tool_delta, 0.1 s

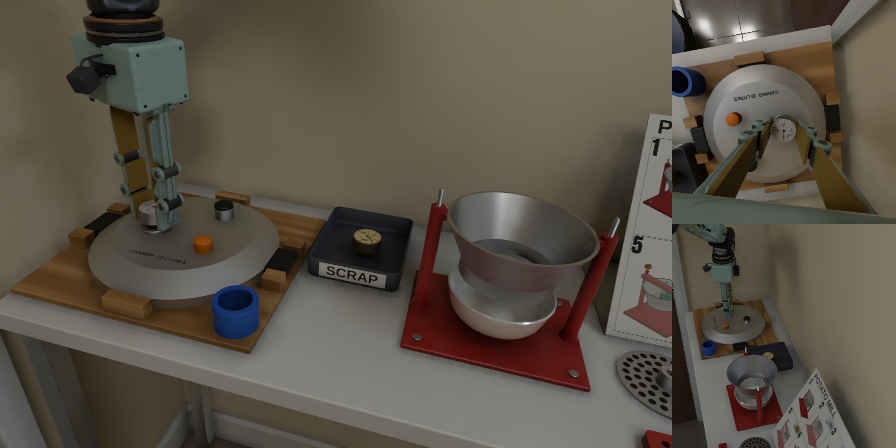R -251 354 617, 0 100 0, -84 0 54, 45. Camera 425, 3 51 86, 100 -6 0

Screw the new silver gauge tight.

R500500499500500542490
